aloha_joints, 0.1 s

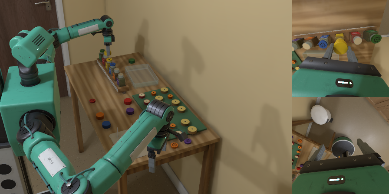R joints 115 69 -95 108 -75 105 -106, 501 -401 285, 0 0 -100, -56 -83 0, 110. L joints 58 88 -49 75 87 -98 161, 449 761 162, -1 0 -100, 8 100 0, 44. Torso joints 566. Base. Camera 263 -1279 1154, 18 81 -55, 98 -21 1
[1.004, 1.544, -0.861, 1.301, 1.512, -1.713, 2.807, 0.40, 2.015, 1.211, -1.657, 1.886, -1.312, 1.832, -1.848, 1.00, 0.566, 0.000, 0.000, 0.000]

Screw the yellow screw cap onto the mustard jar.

[0.970, 1.538, -0.881, 1.302, 1.523, -1.659, 2.814, 0.29, 2.015, 1.211, -1.656, 1.887, -1.312, 1.832, -1.848, 1.00, 0.566, 0.000, 0.000, 0.000]
